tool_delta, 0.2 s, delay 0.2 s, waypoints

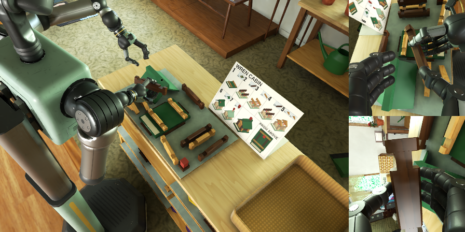R -88 998 952, 59 37 72, -15 92 -35, 39, tips 0 -29 144, 23 27 146, 0 27 146, -23 27 146. L -149 887 1034, 59 71 -39, -73 26 -63, 37, tips 0 29 145, 23 -27 147, 0 -27 147, -23 -27 147. Base. Camera 1181, 2 79 61, 100 -2 0

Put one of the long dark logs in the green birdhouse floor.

R495497497507505509485t500520493i500487497m500490498r500488497 L516511549487493440501t500500500i500499500m500499500r500499500 B500500500
